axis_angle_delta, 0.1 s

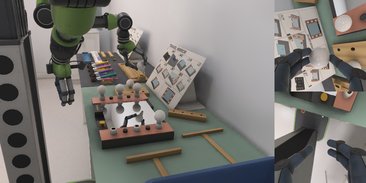R 54 -122 173, 0 0 -100, 34 -94 0, 31, tips 0 -24 145, 12 23 146, -12 23 146. L 430 198 193, 61 -13 -78, -69 39 -60, 38, tips 0 27 145, 12 -28 146, -12 -28 147. Base. Camera 90 -908 505, 27 89 -37, 96 -28 3

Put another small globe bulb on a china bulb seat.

right position: 0.0 0.0 0.0; gripper: 3.0; thumb: 0.0 0.0 0.0; index: 0.0 0.1 0.0; middle: 0.0 0.0 0.0
left position: -2.6 -7.9 0.0; rotation: -0.86 0.06 0.50 9.0; gripper: 2.3; thumb: 0.0 -1.0 -0.3; index: 0.0 0.7 -0.1; middle: 0.0 0.9 -0.2
base: 0.0 0.0 0.0
